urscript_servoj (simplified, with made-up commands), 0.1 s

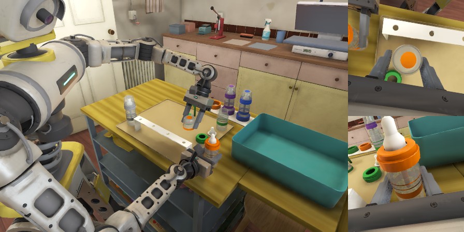R joints 25 10 -60 78 -41 -10 -112, 509 102 54, 72 67 -19, 69 -73 0, 50. L joints 79 45 -93 77 -68 87 -110, 438 217 120, -37 -30 -88, -64 77 1, 53. Torso joints 459. Base. Camera 337 -503 603, 4 85 -53, 100 -6 -2
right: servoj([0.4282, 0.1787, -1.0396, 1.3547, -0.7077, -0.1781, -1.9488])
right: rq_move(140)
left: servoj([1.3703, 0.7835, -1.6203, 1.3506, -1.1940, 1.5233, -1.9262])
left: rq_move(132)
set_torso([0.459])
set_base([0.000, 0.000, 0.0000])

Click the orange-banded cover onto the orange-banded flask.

right: servoj([0.4291, 0.1783, -1.0413, 1.3521, -0.7070, -0.1781, -1.9486])
right: rq_move(162)
left: servoj([1.4148, 0.7582, -1.5927, 1.3581, -1.1574, 1.4981, -1.7354])
left: rq_move(139)
set_base([0.000, 0.000, -0.0003])
